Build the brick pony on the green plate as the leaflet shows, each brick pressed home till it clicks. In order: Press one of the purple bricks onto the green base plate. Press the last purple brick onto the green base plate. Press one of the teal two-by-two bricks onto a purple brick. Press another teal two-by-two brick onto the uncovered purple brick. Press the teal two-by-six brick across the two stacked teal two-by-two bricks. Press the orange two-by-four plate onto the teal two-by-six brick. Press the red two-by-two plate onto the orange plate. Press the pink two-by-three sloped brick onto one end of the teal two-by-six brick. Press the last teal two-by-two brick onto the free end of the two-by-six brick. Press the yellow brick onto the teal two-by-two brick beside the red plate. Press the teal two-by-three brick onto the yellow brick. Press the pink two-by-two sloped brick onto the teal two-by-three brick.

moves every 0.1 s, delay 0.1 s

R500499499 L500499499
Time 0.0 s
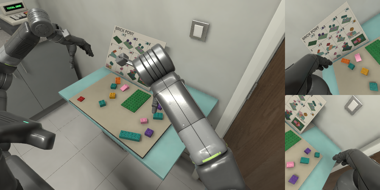C543 R512597348500600500553500585096t515488623i521606624m504606625r487607622l472604602e534584266 L426598415500600500447500415096t515512623i521394624m504394625r487393622l472396602e350595377

B504497500
B514490500
B527481500
B538473500
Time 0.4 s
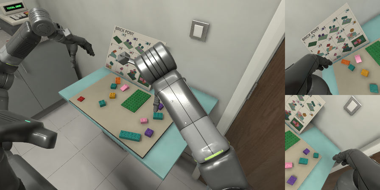C543 R515596349501600500553500585096t515488623i521606624m504606625r487607622l472604602e537584267 L428598416501600500447500415096t515512623i521394624m504394625r487393622l472396602e353595378

B542470500
B540472500
B533477500
L493496496 B520486500
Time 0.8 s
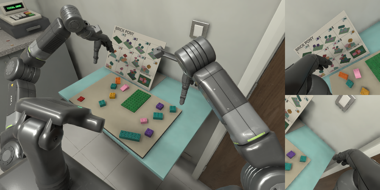C543 R538598359499600499553501585096t515488623i521606624m504606625r487607622l472604602e556585275 L452599426499600499447499415096t515512623i521394624m504394625r487393622l472396602e373595386

hold
hold
hold
hold
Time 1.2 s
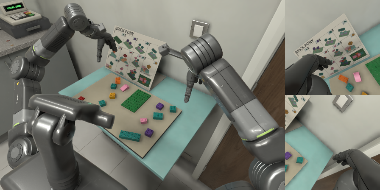C543 R539596359500600500553500585096t515488623i521606624m504606625r487607622l472604602e562584277 L452598425500600500447500415096t515512623i521394624m504394625r487393622l472396602e377595388

hold
hold
hold
hold
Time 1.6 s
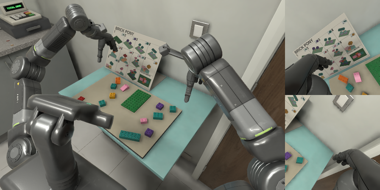C543 R541597360500600499553501585096t515488623i521606624m504606625r487607622l472604602e562584277 L454599427500600499447500415096t515512623i521394624m504394625r487393622l472396602e378595388

hold
hold
hold
hold
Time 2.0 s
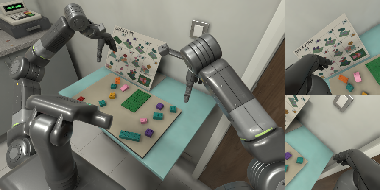C543 R540597360500600500553500585096t515488623i521606624m504606625r487607622l472604602e562584277 L453598426500600500447500415096t515512623i521394624m504394625r487393622l472396602e378595388

Lr500504501
Li501500500m501500500r500524499l501512505
Li502500500m502500500r501558481l504543504
Li502500500r502559455l507563480
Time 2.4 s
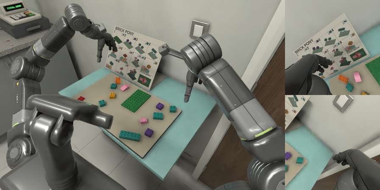C543 R540597360500600499553501585096t515488623i521606624m504606625r487607622l472604602e562584277 L453598426500600500447500415096t515512623i522395624m505394625r487410622l473403606e378595388

Lr503538450l506550456
Lr501511468l503522458
Lr501501489l500502476
Ll500499494
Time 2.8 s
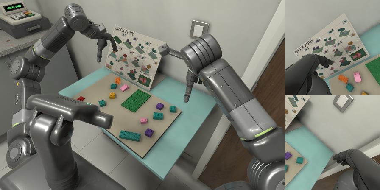C543 R540597360500600499553501585096t515488623i521606624m504606625r487607622l472604602e562584277 L453598426500600500447500415096t515512623i523394624m506394625r490461571l479462565e378595388

R501499495 L502500496t500497501i501507501m500504500r500499495l500499496
R507499487 L507504489t500491501i501512501m500509500
R514498475 L515508480t500489501i500514501m500512500
R522498461 L523512471t500489500i500512500m500512500
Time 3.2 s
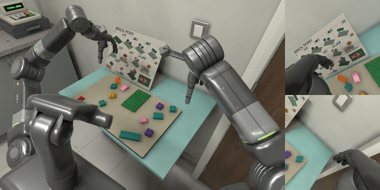C543 R541597357500600499553500585096t515488623i521606624m504606625r487607622l472604602e562585276 L455600424500600500447500415089t515506624i524404625m506400625r490460566l478461560e378595388

R527499452 L528515465t500488500i500511500m500512500
R530499449 L530517462t500488500i500511500m500512500
R530499449 L530518462t500488500i500504500m500511500e515496503
R529499450 L530518462t500495500i500504500m500505500e516494502
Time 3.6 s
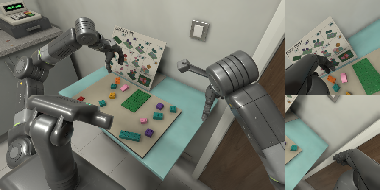C543 R551597338500600500553500585096t515488623i521606624m504606625r487607622l472604602e568591260 L465607410500600500447500415059t515492624i524418626m506416625r490460566l478461560e381596389

R526499453 L529518463t500496500m500503500
R520499462 L529519463t500495500i500505500m500503500
R514499474 L529520463t500501500i500501500m501501500
R506499488 L529521464t500499500
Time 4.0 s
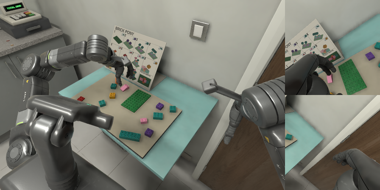C543 R560597320500600500553500585096t515488623i521606624m504606625r487607622l472604602e571599245 L477614394500600500447500415048t515485624i524422626m506421625r490460566l478461560e389593390

L528522465t500501500
R498498500 L527523465500499500500i500499500e533495500
L526525465e533494498
L525527466
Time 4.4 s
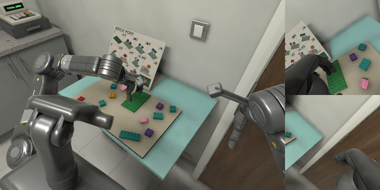C543 R561597318500600500553501585096t515488623i521606624m504606625r487607622l472604602e571600243 L488624379500600500448500415050t515486624i524421626m507420625r490460566l478461560e402592390

L524529468
L523533470
L520535473
L517537477
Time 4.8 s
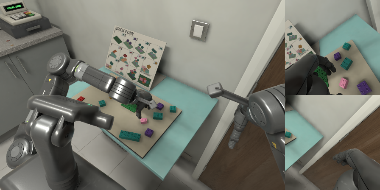C543 R561597318500600500553501585096t515488623i521606624m504606625r487607622l472604602e571600243 L497637366500600500448500415050t515486624i524421626m507420625r490460566l478461560e416592388

L513537482
L508535488e518512500
L504529493
L501521497
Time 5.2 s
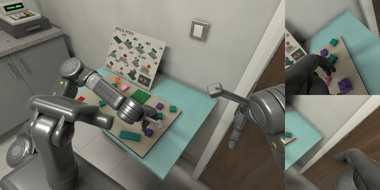C543 R561597318500600500553501585096t515488623i521606624m504606625r487607622l472604602e571600243 L502652359500600500448500415050t515486624i524421626m507420625r490460566l478461560e427597388

L499513498
hold
L499501500
L499499500
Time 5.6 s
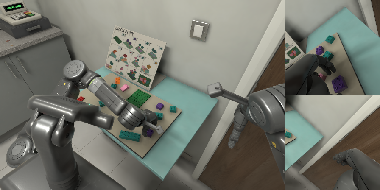C543 R561597318500600500553500585096t515488623i521606624m504606625r487607622l472604602e571600243 L502657359500600500448500415050t515486624i524421626m507420625r490460566l478461560e429600388

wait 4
R497498499 L498498500
R497497499e499498496
L498498500
hold
hold
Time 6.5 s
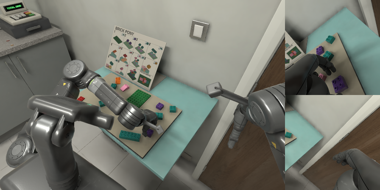C543 R561596318500600500553500585096t515488623i521606624m504606625r487607622l472604602e570599242 L502656359500600500448500415050t515486624i524421626m507420625r490460566l478461560e428600388

L499505500t500499500i500501500m500501500
L498511500t500495500i500505500m500505500
L498512500
L499508500t500495500i500506500m500505500
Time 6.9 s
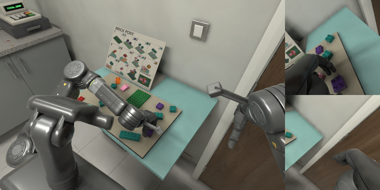C543 R561596318500600500553501585096t515488623i521606624m504606625r487607622l472604602e570599242 L502659359500600500448500415048t515485624i524422626m507422625r490460566l478461560e429601389

Lt500496500i500506500m500505500
Lt500496500i500506500m500505500
Lt500496500i500506500m500505500
Lt500496500i500506500m500505500
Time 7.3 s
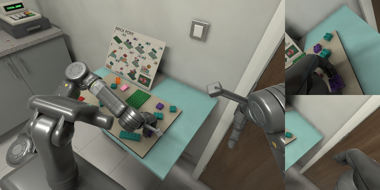C543 R561596318500600500553501585096t515488623i521606624m504606625r487607622l472604602e570599242 L502661359500600500448500415035t515479624i524430626m507429625r490460566l478461560e429603389

Lt500496500i500506500m500505500
L498498500t499500500i500501500m500505500
L498490501t500495499i499504499m499502499
L496480505t501484496i499508497m499506497r500500498l501500498
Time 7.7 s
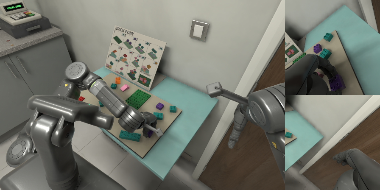C543 R561596318500600500553501585096t515488623i521606624m504606625r487607622l472604602e570599242 L502661359500600500448500415029t515478625i524434626m507434626r490460566l478461560e429603389

L489474519t502473492i498513496m499509496r500500497
L481474534500501500500t503471491i498514496m500511496r500500497l501499497
R498499500 L475480545500503500500i498515495m500512495r500500497e451499509
L474486548r500500497l501500498e451504508
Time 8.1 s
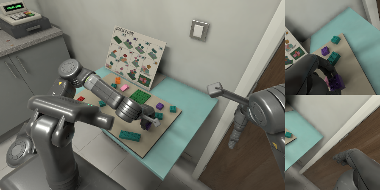C543 R561596318500600500553500585096t515488623i521606624m504606625r487607622l472604602e570599242 L499652366500600500448500415026t515476624i524435626m506434625r490460564l479461557e421600391

L474492549500503500500r500500497l500500498e453509506
L474496549500503500500r500500497l500500498e454511504
L473499550500503500500
L473505548500502500500r500499497l500499498
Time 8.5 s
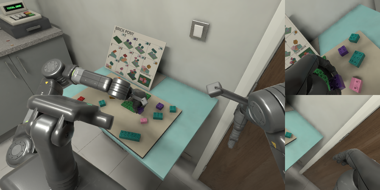C543 R561596318500600500553500585096t515488623i521606624m504606625r487607622l472604602e570599242 L490648387500600500444500417026t515476624i524435625m507434625r490460560l479460555e401603394

L476510544500502500500
L480515537501502500500
L487517523r500499498l500499498
L494514510
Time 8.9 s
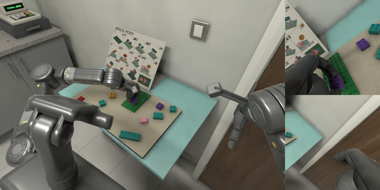C543 R561597318500600500553501585096t515488623i521606624m504606625r487607622l472604602e570599242 L482653405499600500441499419026t515476624i524435625m507434625r490459558l478459553e388610395

L498508501
L499503499r499498499
L499501499
hold
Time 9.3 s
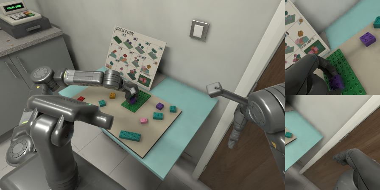C543 R561597318500600500553501585096t515488623i521606624m504606625r487607622l472604602e570599242 L481657408500600500441500419026t515476624i524435625m507434625r490458556l478458551e387612396

hold
hold
L500499500499499499500
L500500501499498499500
L500501501499497499500
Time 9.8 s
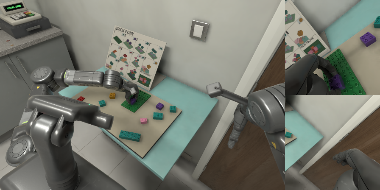C543 R561597318500600500553501585096t515488623i521606624m504606625r487607622l472604602e570599242 L481657408500600500442500419026t515476624i524435625m507434625r489457556l478458551e387612396

L500502501500497499500
L500502501
L500501500
L500500499t505472491
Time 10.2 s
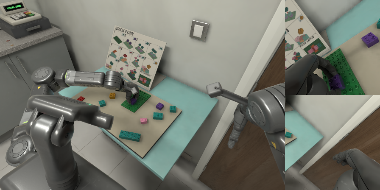C543 R561597318500600500553501585096t515488623i521606624m504606625r487607622l472604602e570599242 L481658408501600499444500417026t515476624i524435625m507434625r489457556l478458551e387613396

Le502495499
L499500500
hold
L498500500
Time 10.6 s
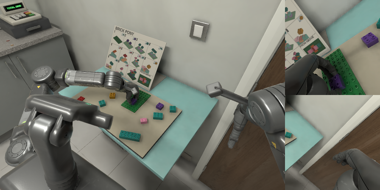C543 R561596318500600500553500585096t515488623i521606624m504606625r487607622l472604602e570599242 L481659408501600499444500417026t516476624i524435625m507435625r489457556l478458551e387612396

L498499499
L498500499
L499501499
L499505499
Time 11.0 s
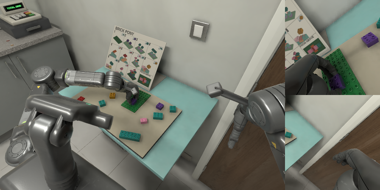C543 R561597318500600499553501585096t515488623i521606624m504606625r487607622l472604602e570599242 L481659408501600499444500417026t516476624i524435625m507434625r489457556l478458551e387612396

L499508499
L499511500
L499514500
hold
